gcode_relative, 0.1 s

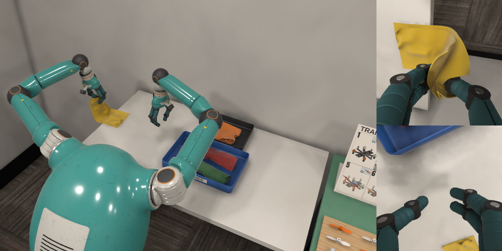R 518 23 115, 0 -1 -100, -93 36 0, 32, tips 0 -25 145, 12 24 147, -12 24 147. L 535 377 99, 21 -17 -96, -2 98 -17, 0, tips 0 6 146, 12 -5 147, -12 -6 147. Base. Camera -632 -590 1163, 71 29 -64, 42 -91 5

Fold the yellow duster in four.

T1 G91 G1 X0.0 Y0.0 Z0.0 A0.0 B0.0 C0.0 S31.4
T2 G91 G1 X0.2 Y-3.6 Z-0.1 A2.5 B-0.2 C0.0 S0.1
